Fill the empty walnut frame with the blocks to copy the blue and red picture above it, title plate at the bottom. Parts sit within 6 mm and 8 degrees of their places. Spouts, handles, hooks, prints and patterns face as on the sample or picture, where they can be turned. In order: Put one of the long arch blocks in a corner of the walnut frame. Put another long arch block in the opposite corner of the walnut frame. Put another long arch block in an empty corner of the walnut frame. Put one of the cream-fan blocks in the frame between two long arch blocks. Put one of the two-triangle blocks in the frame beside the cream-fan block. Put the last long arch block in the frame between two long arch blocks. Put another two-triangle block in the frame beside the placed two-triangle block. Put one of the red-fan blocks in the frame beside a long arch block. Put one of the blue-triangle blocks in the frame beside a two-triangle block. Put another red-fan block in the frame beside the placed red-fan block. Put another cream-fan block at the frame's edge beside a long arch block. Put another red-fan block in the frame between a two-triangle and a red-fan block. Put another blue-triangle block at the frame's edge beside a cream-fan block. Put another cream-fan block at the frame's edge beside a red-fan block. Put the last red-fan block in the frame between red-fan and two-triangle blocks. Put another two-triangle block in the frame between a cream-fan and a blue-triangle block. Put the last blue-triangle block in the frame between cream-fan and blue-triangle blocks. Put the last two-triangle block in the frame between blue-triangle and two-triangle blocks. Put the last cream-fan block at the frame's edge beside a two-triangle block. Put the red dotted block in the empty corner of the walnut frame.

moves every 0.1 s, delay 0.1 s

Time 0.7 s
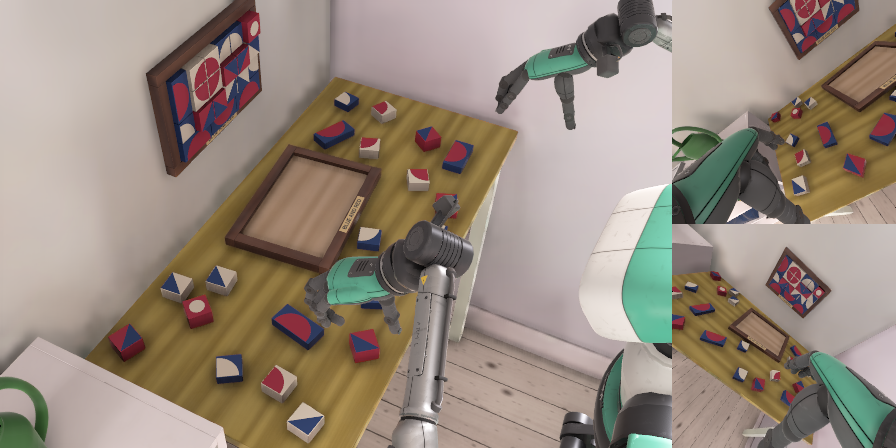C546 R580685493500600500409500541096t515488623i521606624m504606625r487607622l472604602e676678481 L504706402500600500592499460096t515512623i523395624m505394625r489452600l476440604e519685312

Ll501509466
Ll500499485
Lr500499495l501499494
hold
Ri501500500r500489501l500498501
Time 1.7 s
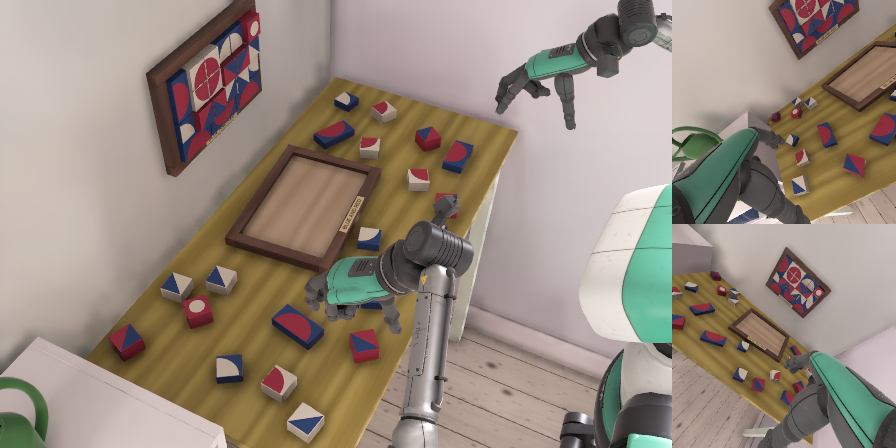C546 R580685493500600500409500541096t515488623i523606624m506606625r490540579l478540584e676678481 L504706402500600500592499460096t515512623i523394624m506394625r490460566l479461559e519685312

Rl500501485
Rr500500498l500501496
R501497500r500500496l500501497 L501497500
R502491499r500500498e498499507 L502490499e498502504
R502483499500500501500r500500498e498495512 L502482499500500501500e499500506
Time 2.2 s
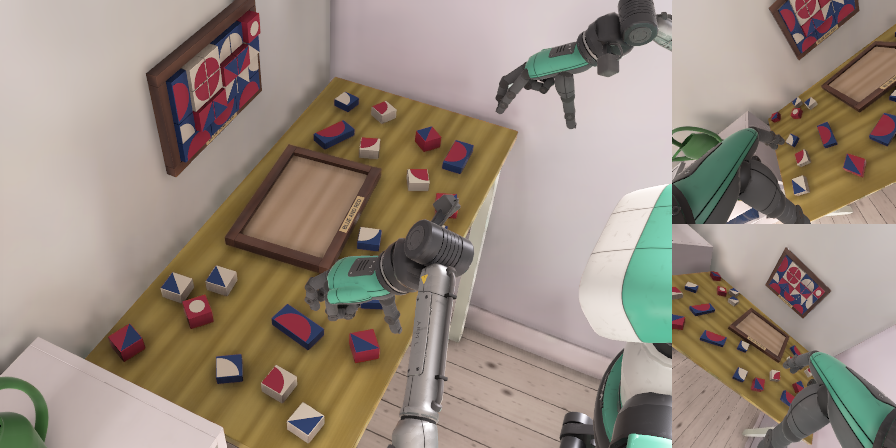C546 R580685493501600500409501541096t515488623i524605624m506606625r490540568l478539560e676677481 L504705402500600500592499460096t515512623i523394624m506394625r490460566l479461559e519685312

R502476499e498487511 L501476499e502492505
R503474499e497482508 L502474499e503490506
R501475499e497481506 L501475500e503490506
R499478500e498481505 L499479500500500500500e504488504
R499480500e500481503 L499481500e505487502
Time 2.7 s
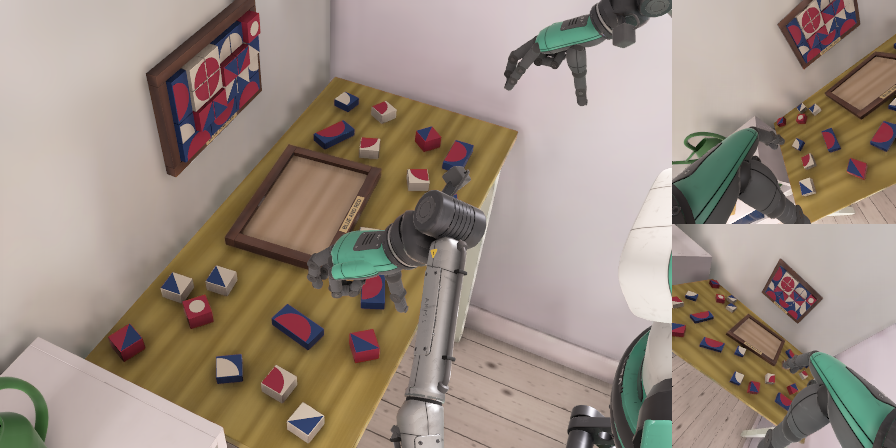C546 R581671493500600500409500541096t515488623i524605624m506606625r490540567l478539559e675668486 L504690402500600500592500460096t515512623i523394624m506394625r490460566l479461559e520680316

R500482500e501481502 L500482500e505487502
R500483500e502482502 L501483500e505487502
R500482500e502481502 L500482500e505486502
R499480500e501478501 L500481500e505486503
R499480500e501478501 L499481500e505486503
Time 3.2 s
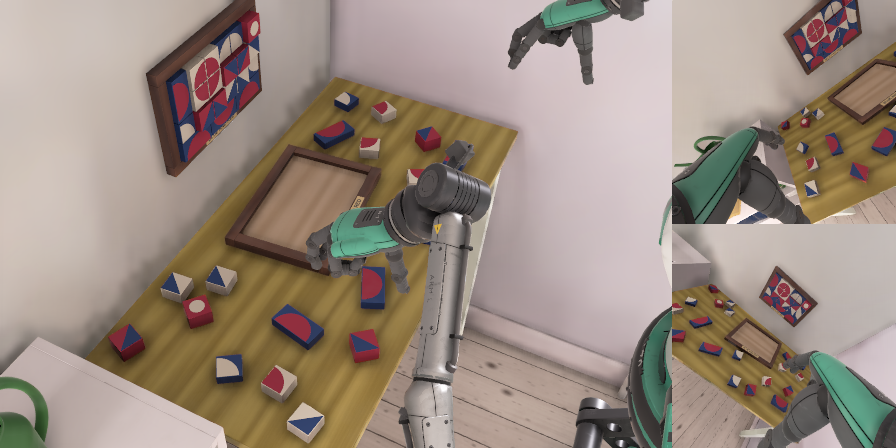C546 R581662493500600500409500541096t515488623i524605624m506606625r490540567l478539559e675660486 L504681402500600500592500460096t515512623i523394624m506394625r490460566l479461559e522674317

R499480500e501478500 L499481500e505487503
R499482500e501479500 L499482500e505488504
R499483501e501479500 L500484501e504490505
R499485501e501482502 L499486501500500499500e504493505
R498491500e500488503 L499492500e504498505
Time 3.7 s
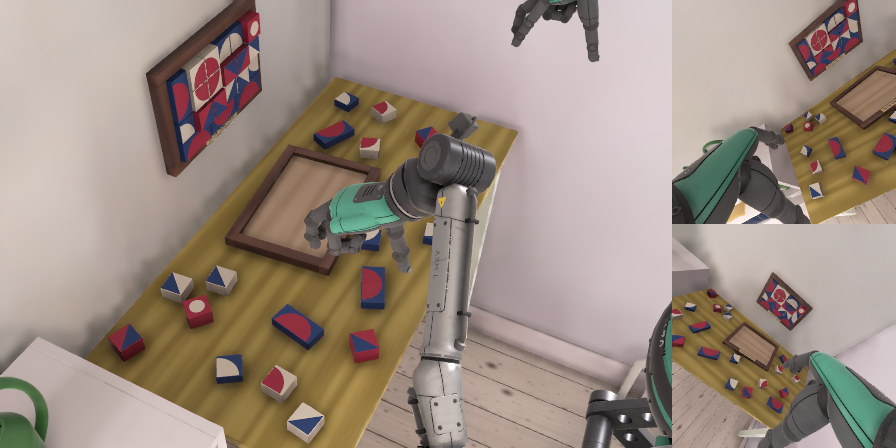C546 R581651493500600500409500541096t515488623i524605624m506606625r490540567l478539559e676646487 L504671402500600500592500460096t515512623i523394624m506394625r490460566l479461559e525666319

Re498496503 L499498500e502503505
R499501500500500499500
hold
hold
L501498500
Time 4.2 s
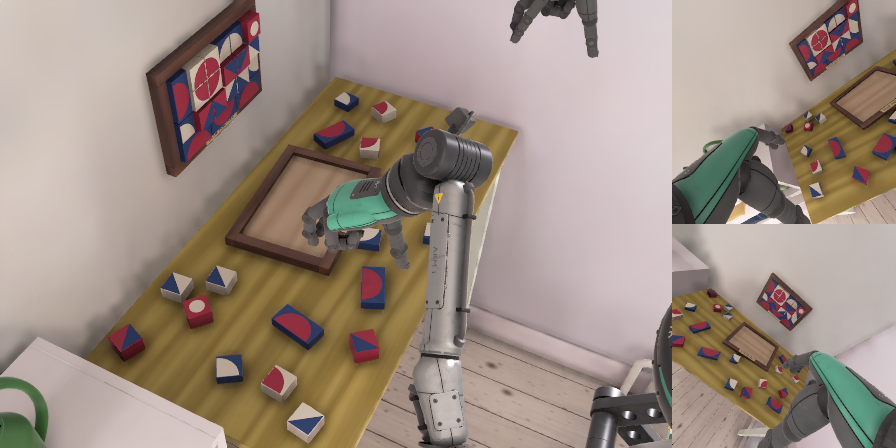C546 R580651493501600500409501541096t515488623i524605624m506606625r490540567l478539559e675644487 L503671402501600500592499460096t515512623i523394624m506394625r490460566l479461559e526667320

hold
B503499496
B508498489
B514497482
B519496476
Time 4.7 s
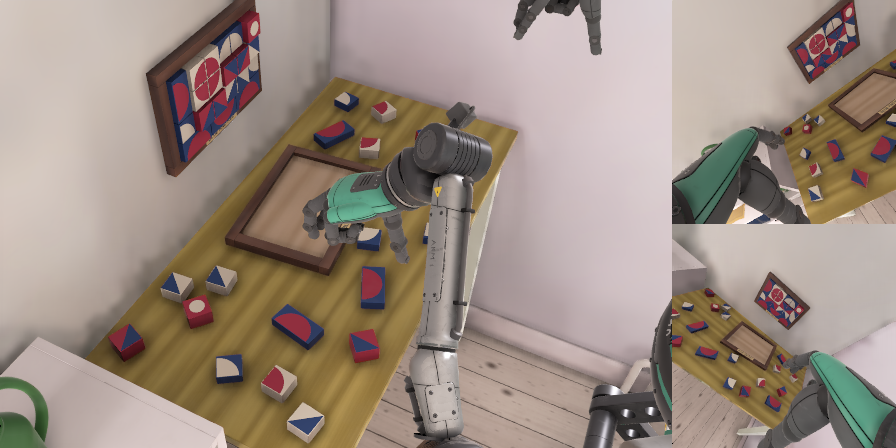C546 R582650496501600500410500543096t515488623i524605624m506606625r490540567l478539559e676644488 L503670407500600500590500457096t515512623i523394624m506394625r490460566l479461559e522667325

B524495471
B528494465
B532493461
B535492456
B538491453
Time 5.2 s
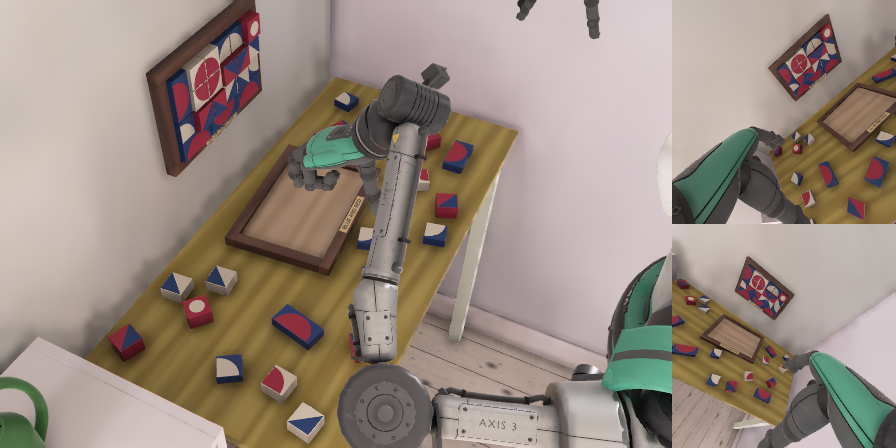C546 R585650510501600500416501554096t515488623i524605624m506606625r490540567l478539559e678644490 L496670431500600500585500447096t515512623i523394624m506394625r490460566l479461559e508667343

B540490450
B541490449
B541490448
B541490448
B541490448
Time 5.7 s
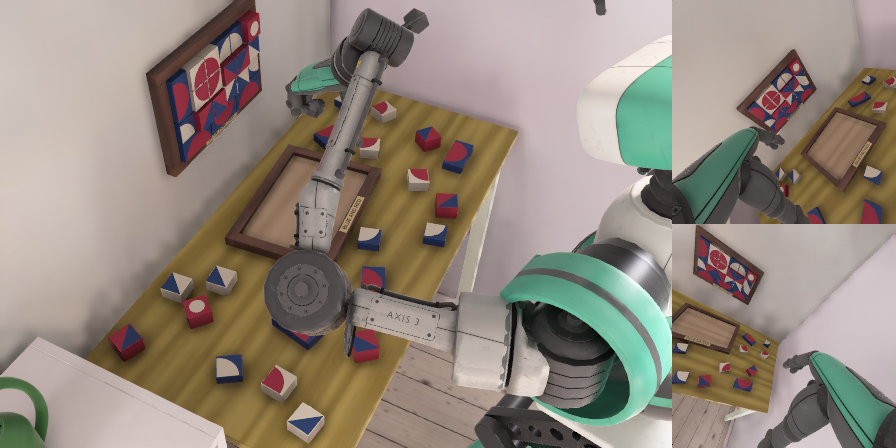C546 R596650532501600500428501570096t515488623i524605624m506606625r490540567l478539559e684644494 L493671474501600500572499431096t515512623i523394624m506394625r490460566l479461559e485667389

B540490450
B537491453
B534492457
B531493460
B528494465
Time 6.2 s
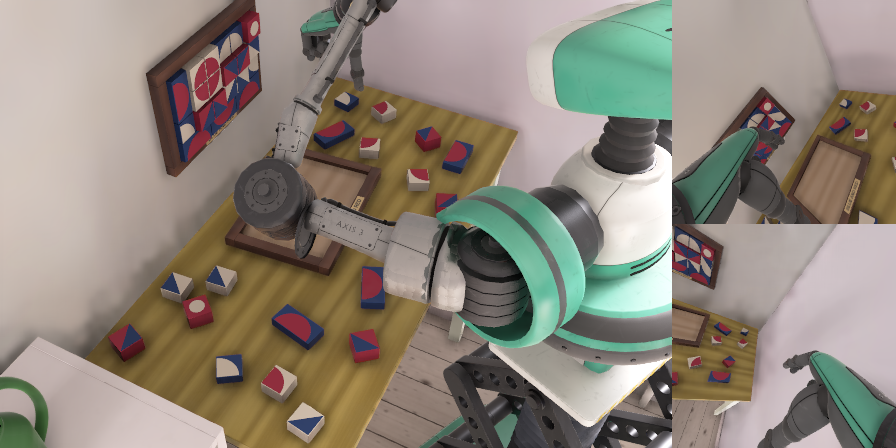C546 R608651548501600499440501580096t515488623i524605624m506606625r490540567l478539559e688644495 L497671506501600499560499420096t515512623i523394624m506394625r490460566l479461559e476667420

B523495471
B519496477
B514497483
B508498490
hold
